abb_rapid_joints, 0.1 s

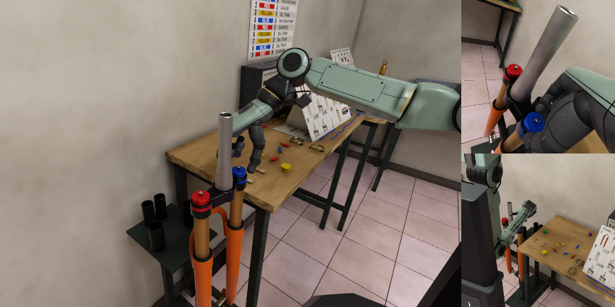R joints 6 -7 107 28 -75 -37, 486 74 306, -7 11 -99, 84 54 0, 23, tips 19 27 149, 20 86 150, 8 52 89, -13 48 79. Torso joints 819. Base. Camera 300 551 622, 35 -80 -48, -91 -42 3
MoveAbsJ [6.0,-6.9,107.4,28.3,-75.2,-36.9], vmax, fine, tool0;
g_MoveTo 23.1;
Set_thumb [19.2,26.9,148.5];
Set_index [19.9,86.1,150.2];
Set_middle [7.7,52.3,89.3];
Set_ring [-13.2,48.4,79.4];
Set_torso [819.2];
Set_base [0.0,0.0,0.0];

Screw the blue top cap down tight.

MoveAbsJ [7.8,-2.7,103.3,33.4,-83.2,-49.4], vmax, fine, tool0;
Set_thumb [19.1,27.0,148.6];
Set_index [19.7,85.7,150.2];
Set_middle [7.7,52.6,89.9];
Set_ring [-13.2,48.4,79.5];
